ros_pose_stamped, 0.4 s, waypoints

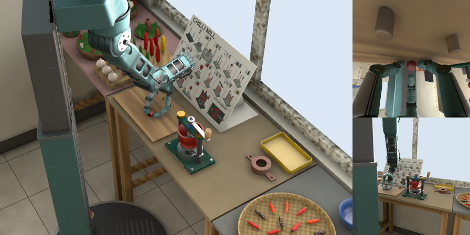R 220 255 33, -53 -55 -64, 40 -83 38, 31, tips 0 -24 152, 21 12 152, -21 12 152. Base. Camera 38 -1448 1590, 12 72 -68, 99 -17 0
pose: {position: {x: 0.2198, y: 0.2555, z: 0.0326}, orientation: {x: 0.897, y: 0.128, z: -0.334, w: 0.259}}
gripper: {position: 0.0311}
thumb: {thumb_x: 0.0000, thumb_y: -0.0237, thumb_z: 0.1521}
index: {index_x: 0.0207, index_y: 0.0119, index_z: 0.1523}
middle: {middle_x: -0.0207, middle_y: 0.0120, middle_z: 0.1523}
base: {forward: 0.0000, left: 0.0000, turn_left: 0.000}

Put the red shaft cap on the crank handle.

pose: {position: {x: 0.2195, y: 0.2562, z: 0.0328}, orientation: {x: 0.898, y: 0.125, z: -0.335, w: 0.259}}
gripper: {position: 0.0179}
thumb: {thumb_x: 0.0000, thumb_y: -0.0172, thumb_z: 0.1501}
index: {index_x: 0.0125, index_y: 0.0067, index_z: 0.1493}
middle: {middle_x: -0.0125, middle_y: 0.0077, middle_z: 0.1493}
base: {forward: 0.0001, left: 0.0000, turn_left: 0.001}
